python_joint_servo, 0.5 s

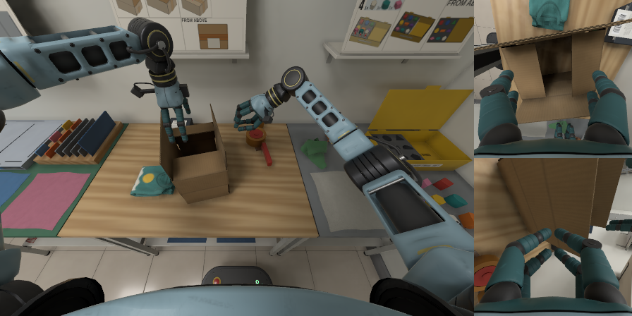R joints 67 19 -50 64 95 -80 -57, 589 -7 262, -1 74 -68, -1 68 74, 3, tips 19 -10 131, 19 10 131, -19 10 131, -19 -10 131. L joints 117 35 -111 84 -68 88 51, 528 180 310, 0 0 -100, 99 11 0, 112, tips 19 66 131, 19 -66 131, -19 -66 131, -19 66 131. Torso joints 765. Base. Head 0 52. Camera 130 1 639, 62 0 -79, 0 -100 0
right.servo_j([1.166, 0.334, -0.876, 1.110, 1.655, -1.388, -1.001])
right.gripper.move(0.003)
right.move_thumb(0.019, -0.010, 0.131)
right.move_index(0.019, 0.010, 0.131)
right.move_middle(-0.019, 0.010, 0.131)
right.move_ring(-0.019, -0.010, 0.131)
left.servo_j([2.038, 0.619, -1.932, 1.471, -1.195, 1.531, 0.887])
left.gripper.move(0.112)
left.move_thumb(0.019, 0.066, 0.131)
left.move_index(0.019, -0.066, 0.131)
left.move_middle(-0.019, -0.066, 0.131)
left.move_ring(-0.019, 0.066, 0.131)
torso.move(0.765)
base.move(0.000, 0.000, 0.000)
head.move(0.001, 0.900)

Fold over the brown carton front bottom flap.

right.servo_j([1.121, 0.410, -0.816, 1.174, 1.707, -1.398, -1.018])
right.move_thumb(0.019, -0.009, 0.131)
right.move_middle(-0.019, 0.009, 0.131)
left.servo_j([2.093, 0.764, -1.993, 1.544, -1.204, 1.533, 0.930])
left.move_ring(-0.019, 0.066, 0.132)
torso.move(0.764)
